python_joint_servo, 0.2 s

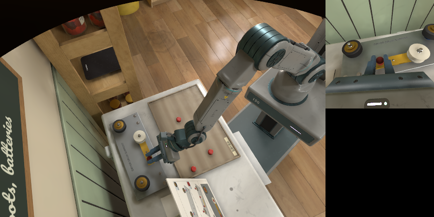R joints 14 44 3 108 -153 29 -18, 705 -180 51, 74 -35 -58, -43 -90 0, 20. Torso joints 521. Base. Camera 799 107 919, -28 -42 -86, -75 66 -8
arm.servo_j([0.250, 0.765, 0.056, 1.878, -2.674, 0.497, -0.311])
arm.gripper.move(0.020)
torso.move(0.521)
base.move(0.000, 0.000, 0.000)

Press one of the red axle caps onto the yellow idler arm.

arm.servo_j([0.253, 0.777, 0.060, 1.875, -2.679, 0.508, -0.307])
arm.gripper.move(0.000)
